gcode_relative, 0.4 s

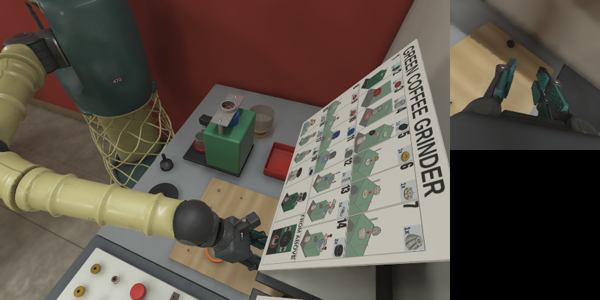R 1015 93 884, 41 56 -72, 83 -56 3, 40. Camera 1130 -86 1491, -56 35 -75, 55 84 -2

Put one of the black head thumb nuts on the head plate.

G91 G1 X59.9 Y-21.7 Z-42.6 A2.8 B-0.1 C-11.4 S40.3
